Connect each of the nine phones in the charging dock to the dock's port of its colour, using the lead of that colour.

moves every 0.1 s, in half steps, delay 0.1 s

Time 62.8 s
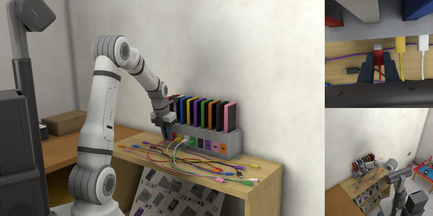C514 R507624600516597520576501435014e465521515

R509500512
R509500509
R507500508
R507500508
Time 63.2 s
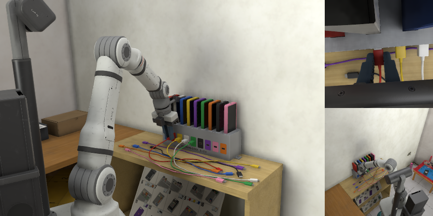C514 R509624602516597520575501434014e466522517

R509500509
R511500513
R513500514
R515500515
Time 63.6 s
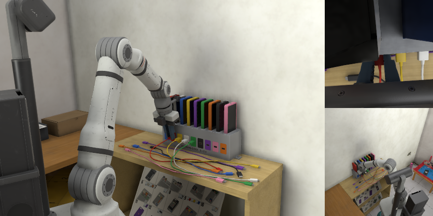C514 R510624603516597519575501434014e467522518

hold
hold
R507500508
R504500505
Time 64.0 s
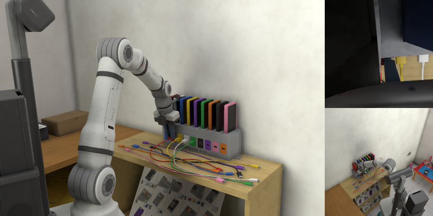C514 R510624603515597518575501434014e467523519

R502500501
R500500500
hold
hold
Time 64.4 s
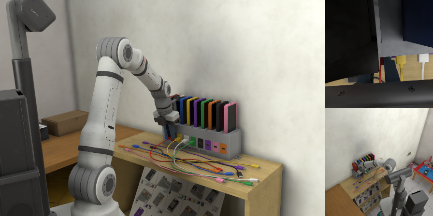C514 R510624603516597520575501434014e467522519

R500500500500500500510
R500500500500500500507
hold
hold
R499492497
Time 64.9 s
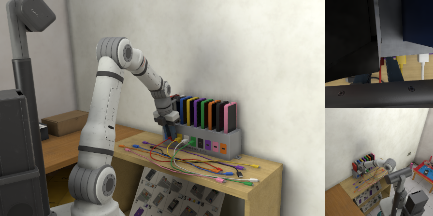C514 R510624603516597520575501434021e467522519

R496478495500498500500
R492470493499492502500
R490472494499482502500
R487480495499472502500
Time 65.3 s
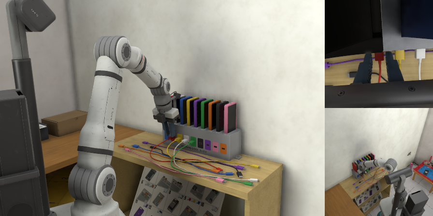C514 R509619603515597520579501439021e466521516

R481488497497464501500
R474494497497460501500
R467498498500458500500
R463500498500458500500
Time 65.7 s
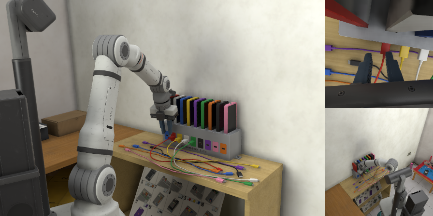C514 R505618602509597522591501458021e465520514

R459502500500460500500
R460506503499460502500
R461506501502460501500
R462506502502458501500
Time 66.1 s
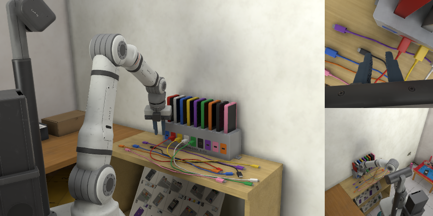C514 R496619602501597524599501489021e463519512

R462506502500460500500
R462506502500460500500
R463508505500460500500
R465508506502458501500
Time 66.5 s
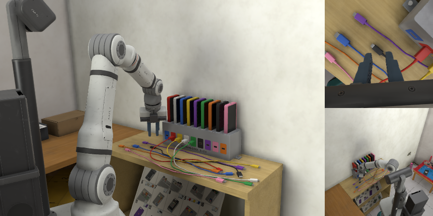C514 R490620602496597524599501513021e462519513

R464510507502458501500
R464508507500460500500
R461508508501460498500
R462510511501460498500
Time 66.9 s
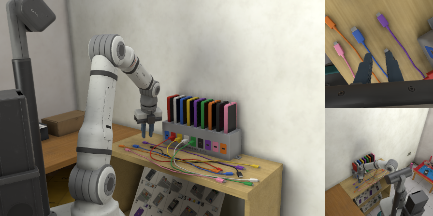C514 R481622604488597522590501544021e461520515

R460510510502460501500
R461510513500460500500
R461510513500460500500
R466508511500466500500
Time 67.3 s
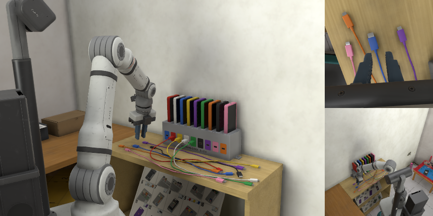C514 R474624607483597519574500567021e461521519

R475506509502476501500
R486504504502486501500
R495502502500494500500
hold
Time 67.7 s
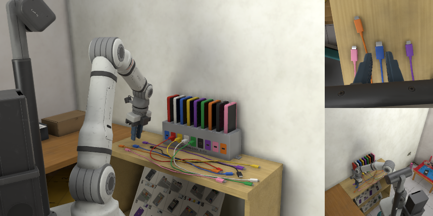C514 R470625608480597517565500576021e460522521

hold
hold
R500512500
R499528502500498500500
R499538502
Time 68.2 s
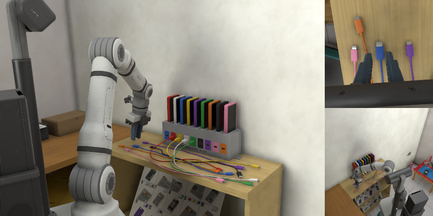C514 R470625608480597517565500576021e460522521

R500536500500498500500
R501530498
R500522500
R500514500
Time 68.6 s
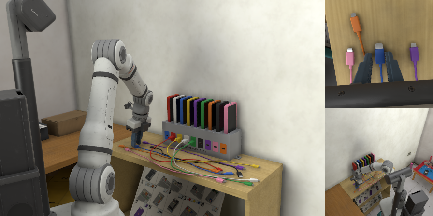C514 R470632608480597516564500576021e461524525

hold
R500502500
hold
R500500500500500500478
hold
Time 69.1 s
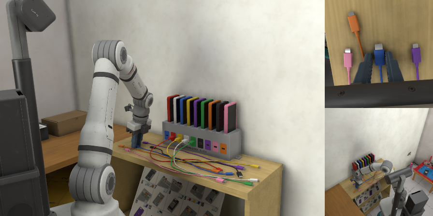C514 R470634608480597516565500576022e462525526

hold
hold
hold
hold
R500486500
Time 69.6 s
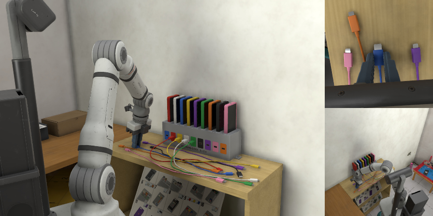C514 R470634608480597516565500576014e462525526

R503472499500502500500
R507466499500510500500
R512474500500520500500
R516484500500530500500
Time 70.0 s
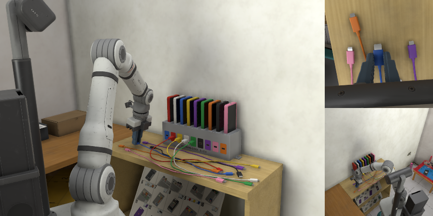C514 R471630608481597517568500574014e461523523

R522490498500536500500
R524494497500540500500
R524494497500540500500
R524494497500540500500
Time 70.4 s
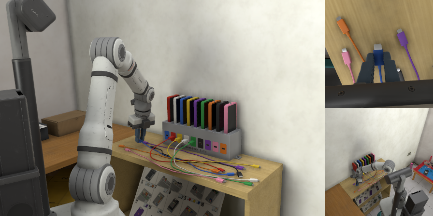C514 R476628608486597522586501552014e461522520

R524494497501540498500
R524494497501540498500
R523494496500540500500
R523494496500540500500
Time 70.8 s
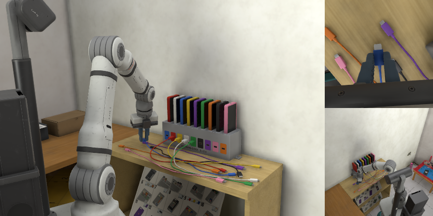C514 R480627607493597525596500529014e461521518

R524494497500540500500
R524494497500540500500
R525494496500540500500
R524496493500540500500
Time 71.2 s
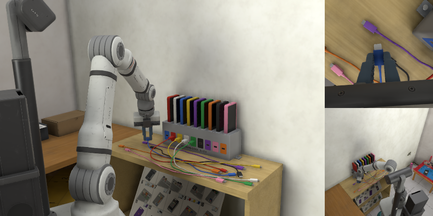C514 R485625606500597526600500498014e461520516

R523494492500540500500
R523494492500540500500
R523494492500540500500
R524496490500540500500
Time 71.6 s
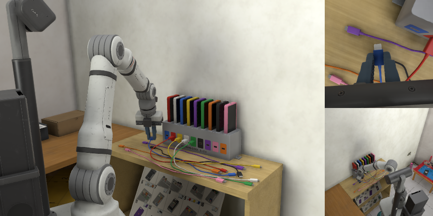C514 R490624605507597524596500471014e461520515

R524496490501540498500
R522496489501540498500
R521494491500538500500
R523496496500534500500
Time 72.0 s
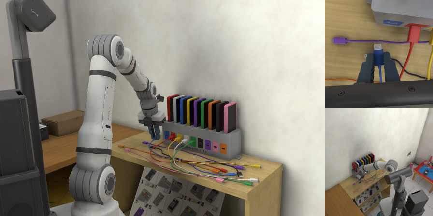C514 R494624603514597522584500446014e461520515

R526500503500528500500
R527504513500518500500
R525502521
R515502518500502500500
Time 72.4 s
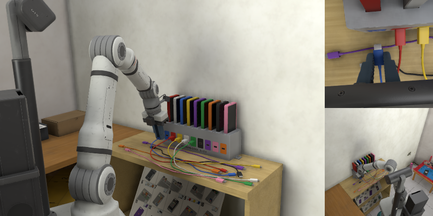C514 R500624605517597520576500435014e463521518

hold
hold
hold
R504500505502502501500
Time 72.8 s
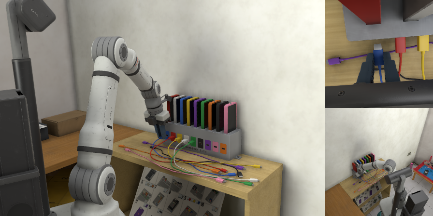C514 R500624606517597520576500435014e463522519

R509500509
R510500510
R509500509
R507498508
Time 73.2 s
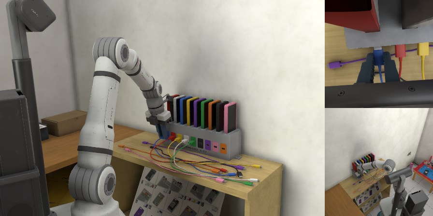C514 R502624607517597520575501434014e464522520

R507500508
R508500511
R511500513500500500500
R513500514
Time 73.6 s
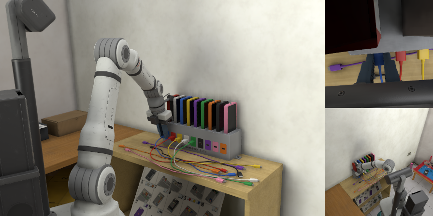C514 R503624609516597519575500434014e465523522

R513500514
R511500513
R509500512
R507500508
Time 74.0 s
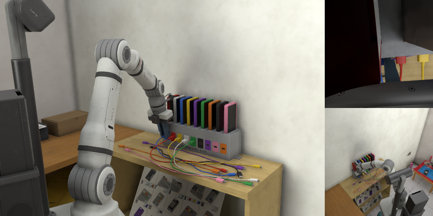C514 R503624609516597518575500434014e465524523

R504500505
R502500501
R500500500
hold
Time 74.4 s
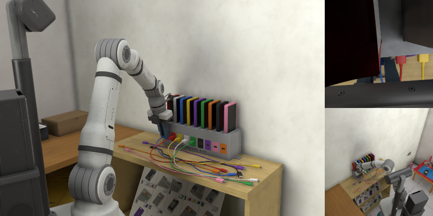C514 R503624609516597520575501434014e465523522

hold
R500500500500500500510
R500500500500500500507
hold
hold
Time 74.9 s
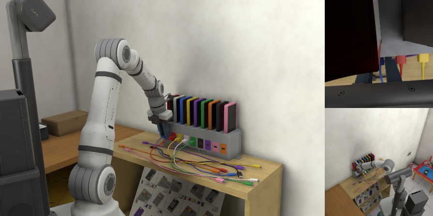C514 R503624609517597520575501434021e465523522

R499492497
R499480493
R507472479500506496496
R524476461500516491500
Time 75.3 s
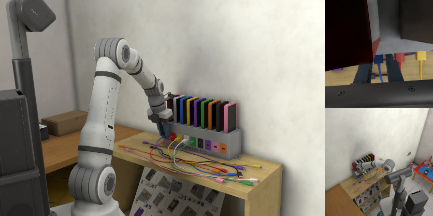C514 R504621608518596520574500433017e464522519

R544484442502524488500
R560492424502530485500
R569498412502534483500
R571500409502536483500
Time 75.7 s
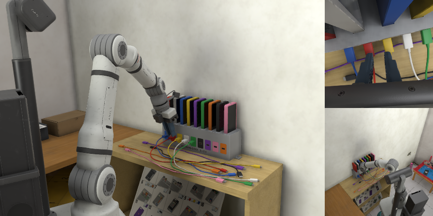C514 R514619594530594516560494420017e463519511

R570500411502536483500
R568498410501536482500
R568500410501536482500
R568500410502536483500
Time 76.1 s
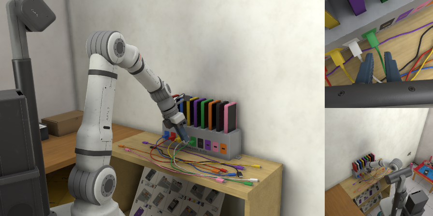C514 R528619576544589508538490408017e463517504

R567500412502534483500
R564500410502534480500
R564500410502536480500
R564502410502536483500
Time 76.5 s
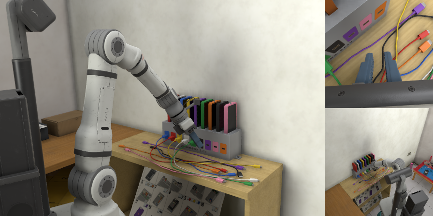C514 R541619558556583498513489402017e463516499

R564504410502536483500
R562506409502536483500
R563508407501536482500
R563510407501536482500
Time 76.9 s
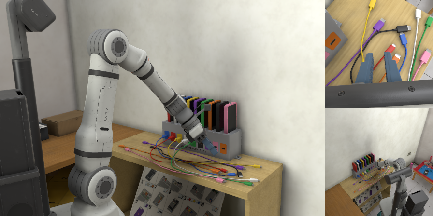C514 R553620540563577485488491401017e466516498

R561510406503536481500
R561510406503536481500
R559510405502534483500
R556508407502534483500
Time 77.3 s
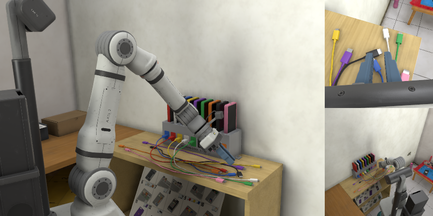C514 R565622521566569471464496407017e473518498

R545506422502530485500
R531504444501522489500
R519502469498512495500
hold
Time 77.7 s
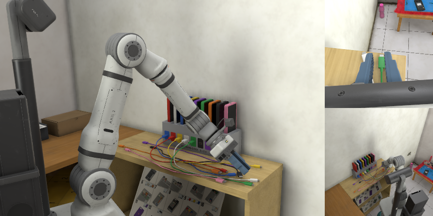C514 R571624509566565462450500414017e478519498

hold
hold
R500500500
R500502500
R501516498501504498500
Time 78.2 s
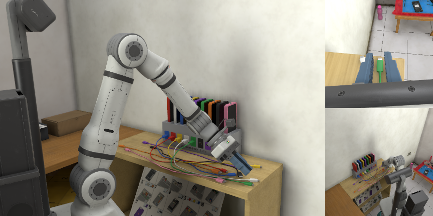C514 R572623508566564461449499414017e479519498

R504532497501508498500
R506542497500508500500
R505540498500508500500
R502534497
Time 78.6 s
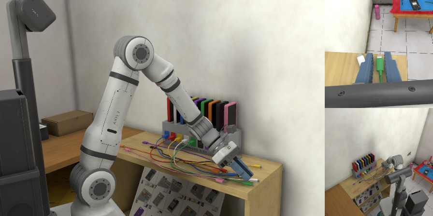C514 R573630508564564457444500417017e485522502

R500528500
R498516499
R498510499
R498510499501500503482
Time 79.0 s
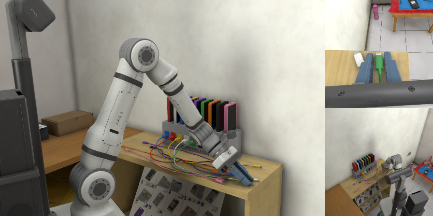C514 R573633508564563456444500417017e487523504

hold
hold
hold
hold
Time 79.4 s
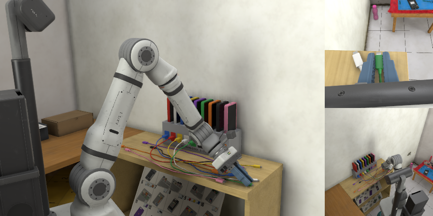C514 R573633507564563456443500418011e487523504

hold
hold
hold
R503510504503498504510
R503510504503498504506
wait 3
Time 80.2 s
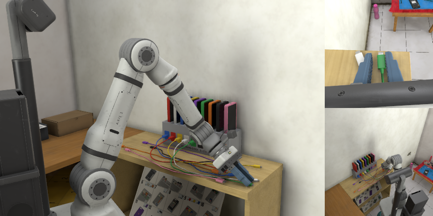C514 R573633508564564457444500417020e487523504

hold
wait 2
R494508499502502501500
R488506500
R487506499
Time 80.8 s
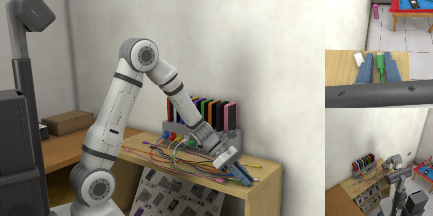C514 R573633508564563457444500417017e487523504

R488506500501502503483
R490506501
hold
R494506503503500504500
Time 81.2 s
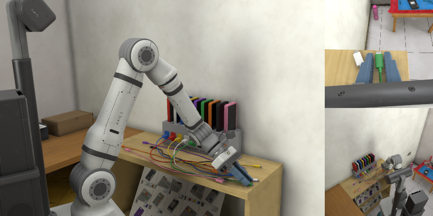C514 R572633507564563456443500418012e486523504

hold
hold
hold
R497490505503500504500
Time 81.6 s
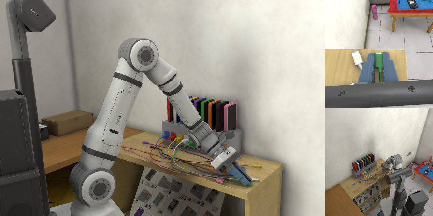C514 R572633507564563456443500418011e486523504

R496472507503500506500
R492446514509502512500
R486432522517504519500
R479420534523504524500
